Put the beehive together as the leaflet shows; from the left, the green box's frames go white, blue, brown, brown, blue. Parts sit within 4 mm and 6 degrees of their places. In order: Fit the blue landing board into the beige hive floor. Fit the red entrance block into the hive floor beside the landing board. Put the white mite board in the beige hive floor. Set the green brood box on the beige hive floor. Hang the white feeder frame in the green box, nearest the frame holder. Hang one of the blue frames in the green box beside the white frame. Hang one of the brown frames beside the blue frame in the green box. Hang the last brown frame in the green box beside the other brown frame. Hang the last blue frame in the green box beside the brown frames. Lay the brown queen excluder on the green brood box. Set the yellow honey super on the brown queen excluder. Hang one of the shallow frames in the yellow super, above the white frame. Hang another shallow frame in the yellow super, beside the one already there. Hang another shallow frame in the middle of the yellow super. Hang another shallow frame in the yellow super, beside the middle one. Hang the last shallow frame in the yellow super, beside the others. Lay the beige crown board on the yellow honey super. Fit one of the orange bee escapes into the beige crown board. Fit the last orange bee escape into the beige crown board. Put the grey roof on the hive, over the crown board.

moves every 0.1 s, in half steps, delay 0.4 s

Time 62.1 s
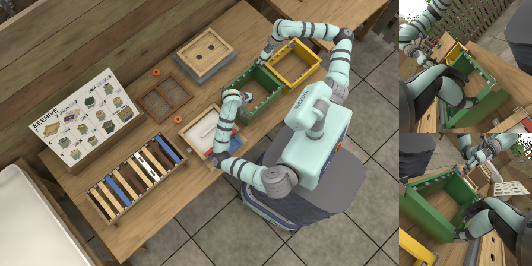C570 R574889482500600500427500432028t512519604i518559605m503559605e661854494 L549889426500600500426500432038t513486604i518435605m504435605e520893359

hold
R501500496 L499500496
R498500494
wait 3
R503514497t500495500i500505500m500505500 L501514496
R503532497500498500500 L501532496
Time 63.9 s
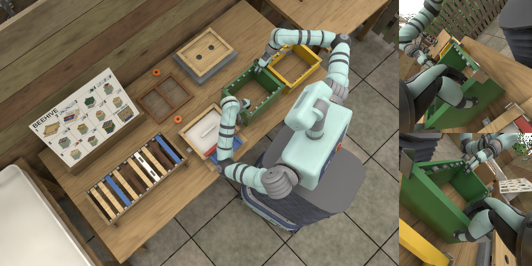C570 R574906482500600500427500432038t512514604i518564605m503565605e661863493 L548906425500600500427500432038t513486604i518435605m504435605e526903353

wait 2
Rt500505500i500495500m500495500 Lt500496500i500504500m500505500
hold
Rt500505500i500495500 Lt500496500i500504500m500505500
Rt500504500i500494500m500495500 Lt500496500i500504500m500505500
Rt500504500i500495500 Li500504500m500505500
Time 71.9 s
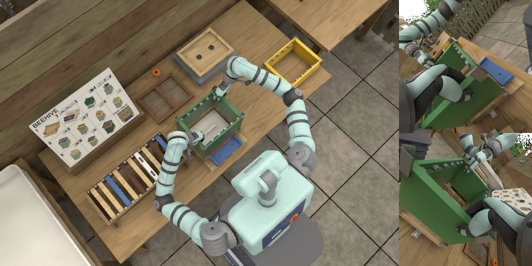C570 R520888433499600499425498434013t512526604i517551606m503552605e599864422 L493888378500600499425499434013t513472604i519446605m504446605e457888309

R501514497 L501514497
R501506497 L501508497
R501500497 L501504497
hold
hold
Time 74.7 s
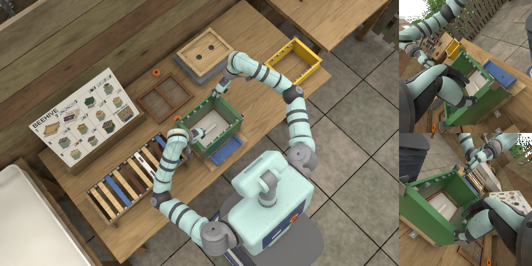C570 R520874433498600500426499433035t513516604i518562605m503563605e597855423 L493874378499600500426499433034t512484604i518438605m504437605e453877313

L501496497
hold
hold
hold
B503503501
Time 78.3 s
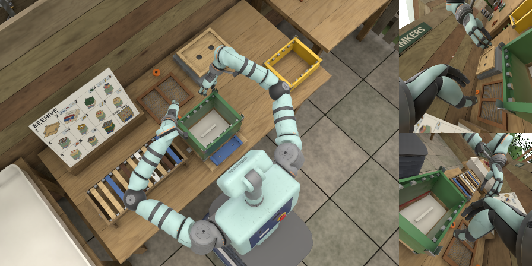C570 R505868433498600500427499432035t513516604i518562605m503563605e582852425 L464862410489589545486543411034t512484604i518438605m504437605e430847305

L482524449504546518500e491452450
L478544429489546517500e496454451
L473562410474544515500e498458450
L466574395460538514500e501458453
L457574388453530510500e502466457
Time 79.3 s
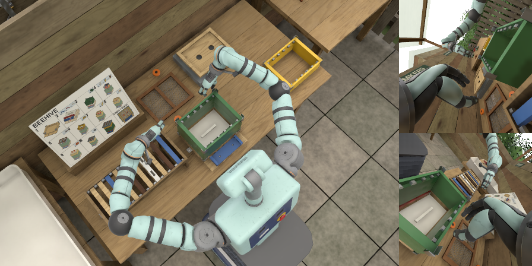C570 R505868433498600500427499432035t513516604i518562605m503563605e582852425 L446875382508588548430539440034t512484604i518438605m504437605e427823278

L480518448475502502500
L490508472487500500500
L499502490494500500500
hold
L502500499
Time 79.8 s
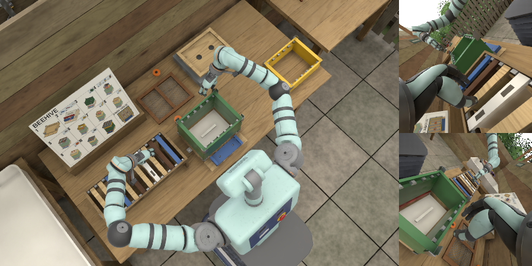C570 R505868433498600500427499432035t513516604i518562605m503563605e582852425 L436887357507599512426513434034t512484604i518438605m504437605e428820272

hold
L502502499t500498500i500502500m499503500
L498516501t501495499i500503499m499502499
L496532501t500498500i500502500m500502500
L498540501
L500544500
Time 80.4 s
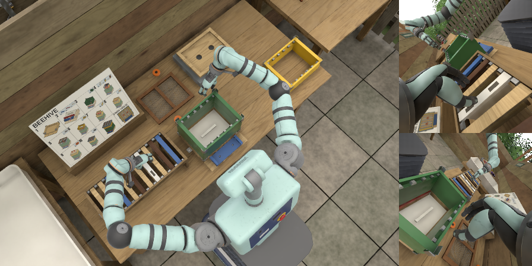C570 R505868433498600500427499432035t513516604i518562605m503563605e582852424 L435888353507600506426509434034t512484604i518438605m504437605e428819271

L500536500
L502524499
L502512499
L501506497
hold
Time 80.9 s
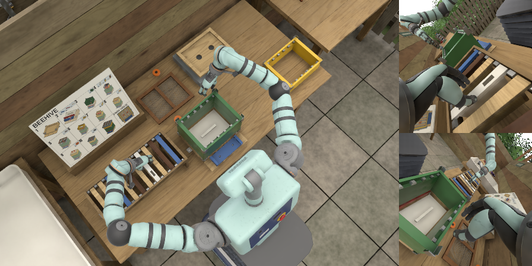C570 R505868433498600500427499432035t513516604i518562605m503563605e582852424 L434898353507600505426509434029t513481604i518440605m504440605e426824274

hold
hold
hold
hold
hold
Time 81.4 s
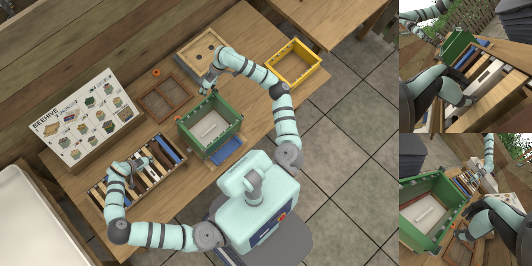C570 R505868433498600500427499432035t513516604i518562605m503563605e582852424 L434900353507600506426509434029t513481604i518440605m504440605e426825274

L500498500
hold
L502500499
hold
Lt500498500i500503500m500503500
Lt500496500i500506500m500505500
Lt500496500m500505500
Lt500496500i500506500m500505500
Lt500496500i500506500m500505500
Lt500501500i500501500m500505500
Lt500496499i500503499m500501499
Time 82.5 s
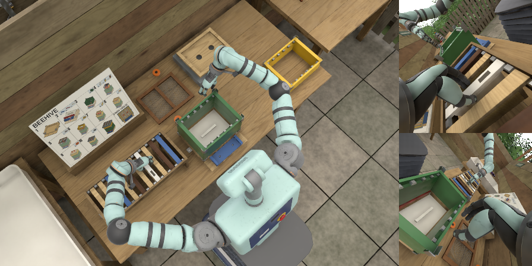C570 R505868433498600500427499432035t513516604i518562605m503563605e582852424 L434900353507600506426509434023t513479604i518444606m504443605e426825275

Lt501489497i500506497m500502498
Lt502482495i500510497m500503498
Li500510497m500505498
L502496499t501483495i499511497
L502480499
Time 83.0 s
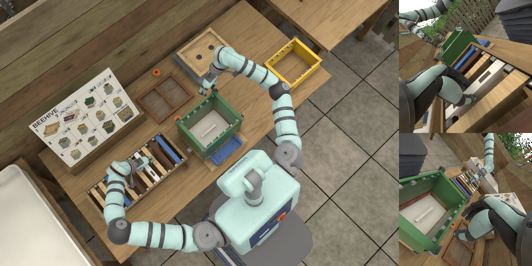C570 R505868433498600500427499432035t513516604i518562605m503563605e582852424 L434900353507600506426509434019t513479605i518447606m504447606e426825275

L502460499i499511496
L501438497t502484495
L501420497
L503406497
L504396499
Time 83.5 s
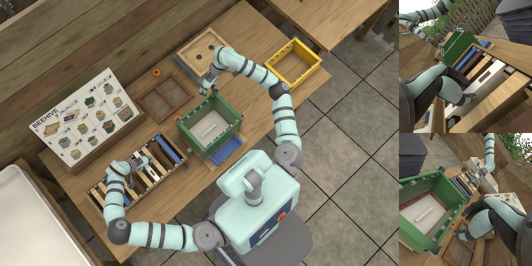C570 R505868433498600500427499432035t513516604i518562605m503563605e582852424 L434896353507600506426509434017t512477604i517447606m504447605e426823274

L502392499
L507394502e520460495
L524402515e522460507
L544412529e520464521
L567436542500500500500e519468531
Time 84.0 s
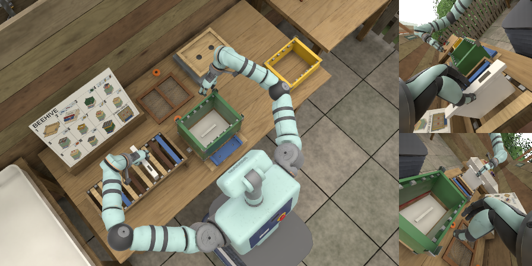C570 R505868433498600500427499432035t513516604i518562605m503563605e582852424 L434869353506600506426509434017t513477604i518448605m504447605e430813269

L581460552e521470542
L587474557
L590478558
L590480558
L590480558
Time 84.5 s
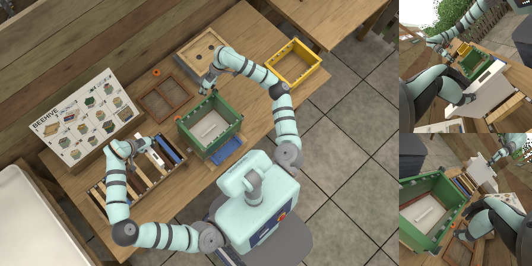C570 R505868433498600500427499432035t513516604i518562605m503563605e582852425 L448849363506600506426508434017t513477604i518448605m504447605e436803275

L590480558
L590484558
L587490557
L580502553
L560528539
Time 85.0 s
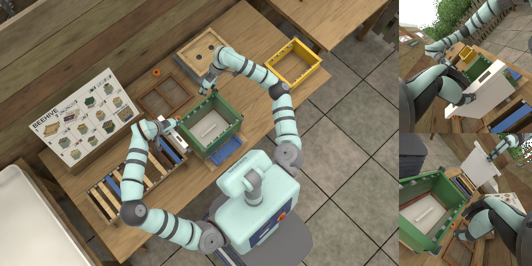C570 R505868433498600500427499432035t513516604i518562605m503563605e582852425 L472843380506600505426508434017t513477604i518448605m504447605e444797291

L538550525
L518550511
L504540501
L501524497
L501510497
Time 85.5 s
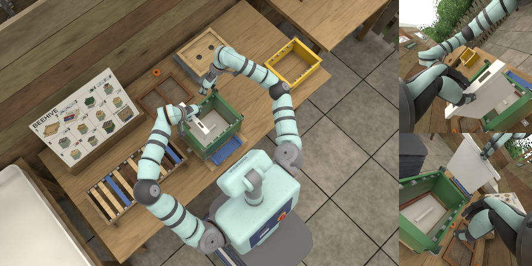C570 R505868434498600500427499432035t513516604i518562605m503563605e582852425 L491847392506600505426508434017t513477604i518448605m504447605e453797306

hold
hold
L499500498
hold
hold
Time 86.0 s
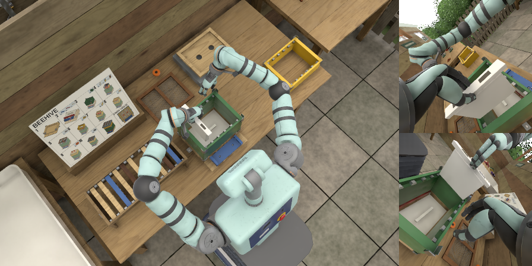C570 R505868433498600500427499432035t513516604i518562605m503563605e582852425 L491853393506600506426509434017t513477604i518448605m504447605e452799307

hold
L501518497498498501500
L501542496496496501500
L501566496497498499500
L501584497497500497500
L499590498
L501588496499500498500
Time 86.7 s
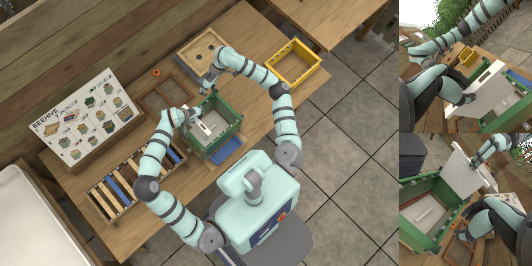C570 R505868433498600500427499432035t513516604i518562605m503563605e582852425 L491856393506600505426508433017t513477604i518448605m504447605e451800308

L501574496
L501554497500500500500
L501534497
L501520497
L499508498
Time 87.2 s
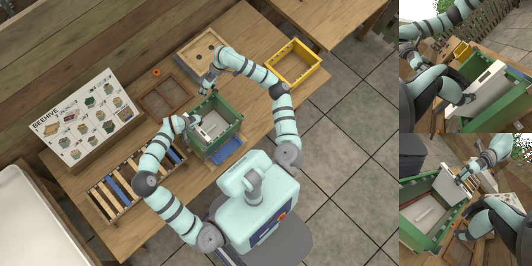C570 R505868434498600500427499432035t513516604i518562605m503563605e582852425 L491879393508600502427508432017t513477604i518448605m504447605e447811314

L499504498
L500502500
L498500501
hold
L500500500
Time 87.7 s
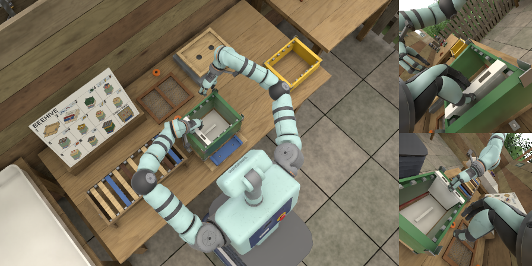C570 R505868433498600500427499432035t513516604i518562605m503563605e582852425 L491887393508600502427508432017t513477604i518448605m504447605e447813316

L499502498501500502500
L501506497503500503500
L501510497
L501510497503500501500
L501510497
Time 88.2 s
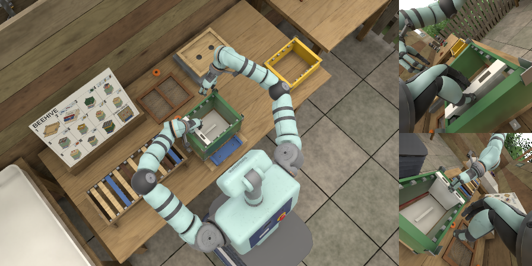C570 R505868433498600500427499432035t513516604i518562605m503563605e582852425 L491887393508600502427507432017t513477604i518448605m504447605e447814316

L501510497
L501508497
hold
hold
hold
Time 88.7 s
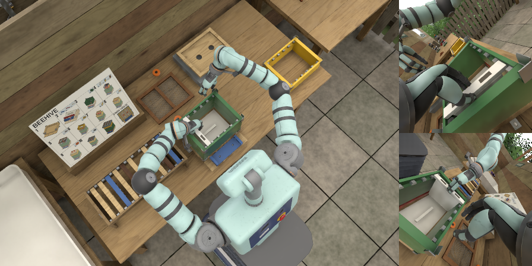C570 R505868433498600500427499432035t513516604i518562605m503563605e582852425 L491890393506600504427508432017t513477604i518448605m504447605e447815317

hold
Lt502488497i499508498m500504499
Lt501496499i500503499m500501499
Lt500501500i500499500m500499500
Lt500502500i500499500m500499500
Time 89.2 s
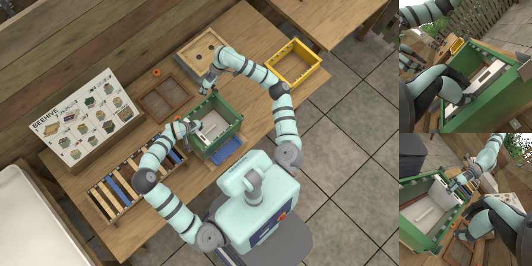C570 R505868433498600500427499432035t513516604i518562605m503563605e582852425 L491890393506600504427508432017t513477604i518447605m504447605e447815317

Lt500502500i500499500m500499500
Lt500503500i500498500m500498500
Lt500504500m500497499
Lt500505500
Lt500506500m500499500
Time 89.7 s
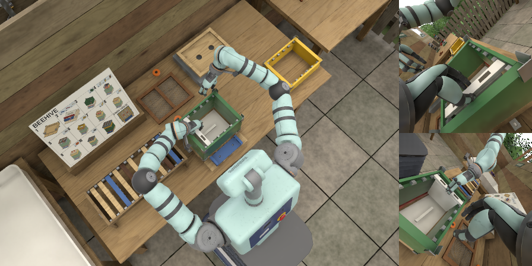C570 R505868434498600500427499432035t513516604i518562605m503563605e582852425 L491890393506600504427508432020t513477604i518445606m504445605e447815317

L499502496t500507500
L499498496t500507501
L498484494t500508501
L499464496t500508501
L501444496
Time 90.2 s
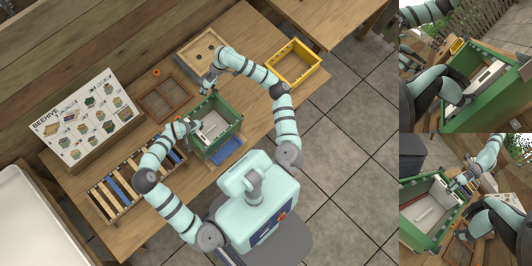C570 R505868434498600500427499432035t513516604i518562605m503563605e582852425 L491890393506600504427507432022t513478604i518443606m504442605e447815317

L498430494t500499500i500498499
L484426484t500496500m500499500
L465432472t500495500i500498500
L442464454
L427500441
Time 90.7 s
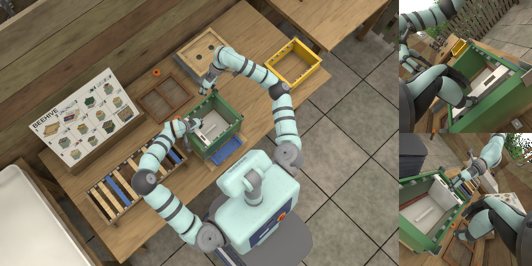C570 R505868433498600500427499432035t513516604i518562605m503563605e582852425 L491883393506600504427508432030t513485604i518443606m504442605e447810314

L421516436
L419518437
L418520435
L418520435501502502500
L419520437
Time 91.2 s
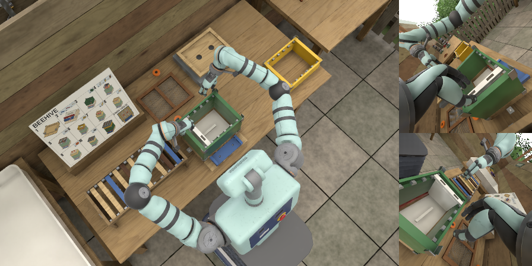C570 R505868433498600500427499432035t513516604i518562605m503563605e582852425 L479870383507600505427508432027t513480604i518441605m504441605e442805300

L419520437
L419522437
L419520437e490516446
L419520437
L419518437
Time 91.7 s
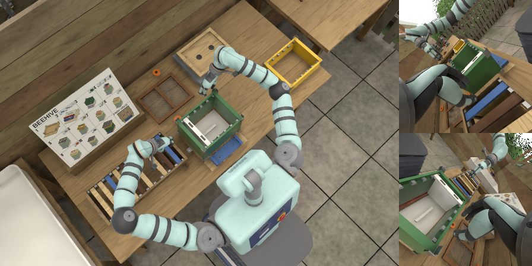C570 R505868433498600500427499432035t513516604i518562605m503563605e582852425 L454876364506600506426509433026t513480604i518441606m504441605e431813277

L419520437
L419520437
L419518437
L422518438
L425518441
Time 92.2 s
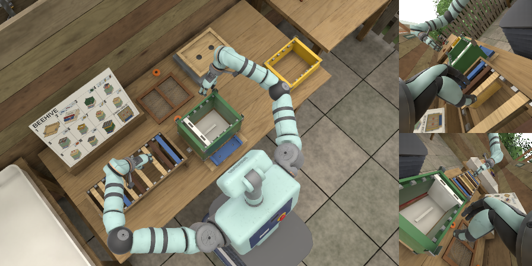C570 R505868433498600500427499432035t513516604i518562605m503563605e582852425 L431881347506600506426509433026t513480604i518441606m504441605e429818263

L431516446e496512499
L448512459501500502500e497506503
L468508475
L485504486
L494502494
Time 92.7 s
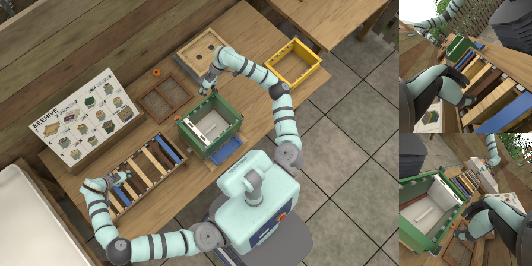C570 R505868433498600500427499432035t513516604i518562605m503563605e582852425 L409886330507600506426509433026t513480604i518441606m504441605e428823258

hold
hold
hold
L502518499t500501500i500499500m500499500
L500536500500502500500
